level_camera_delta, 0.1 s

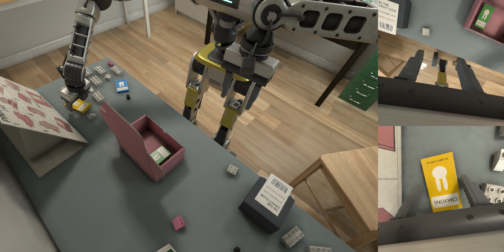R -454 672 637, -35 92 16, 42 0 91, 70. L 141 371 387, -8 99 -11, -81 0 58, 60. Base. Camera 699, 4 79 62, 100 -5 0

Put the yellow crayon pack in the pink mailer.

R501507500500500500500 L500500500 B500500500
